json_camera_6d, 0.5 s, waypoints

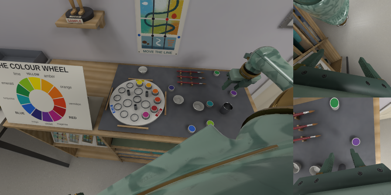R 413 -50 660, 0 43 90, 100 4 -1, 50. L -327 459 560, -3 49 87, -77 54 -33, 110. Base. Head -30 55. Camera 1427, 0 -57 -82
{"right": {"position": [0.413, -0.050, 0.660], "rotation": [0.038, -0.902, 0.429, 0.999, 0.036, -0.014], "gripper": 0.050}, "left": {"position": [-0.327, 0.459, 0.560], "rotation": [0.634, 0.684, -0.361, -0.772, 0.541, -0.333], "gripper": 0.110}, "base": [0.000, 0.000, 0.000], "head": [-0.525, 0.961]}

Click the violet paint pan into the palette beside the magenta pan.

{"right": {"position": [0.475, -0.048, 0.692], "rotation": [0.041, -0.903, 0.428, 0.999, 0.035, -0.022], "gripper": 0.050}, "left": {"position": [-0.327, 0.459, 0.560], "rotation": [0.634, 0.683, -0.361, -0.772, 0.541, -0.333], "gripper": 0.110}, "base": [0.000, 0.000, 0.000], "head": [-0.523, 0.961]}
